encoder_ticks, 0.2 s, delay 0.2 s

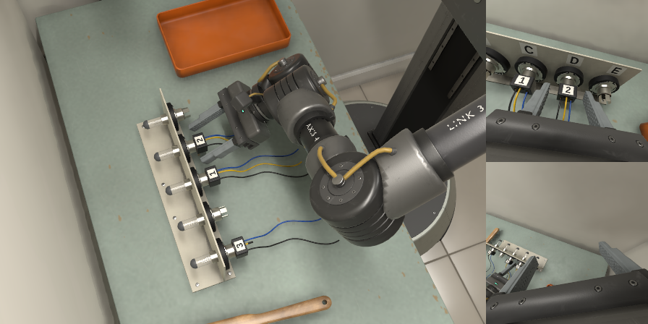R joints 118 -19 118 111 84 -20 -31, 611 -273 351, 60 32 -73, 50 -86 3, 110. L joints 62 7 -113 99 -25 -88 -44, 516 5 56, 83 -4 -55, -5 -100 0, 60. Torso joints 816. Camera 663 456 1016, -19 -36 -91, -92 40 3
3393,1826,3393,3317,2999,1820,1696,110,2750,2132,760,3176,1765,1049,1551,60,816

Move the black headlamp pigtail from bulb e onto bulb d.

3393,1826,3393,3317,2999,1820,1696,110,2717,2188,846,3336,1742,964,1457,60,817
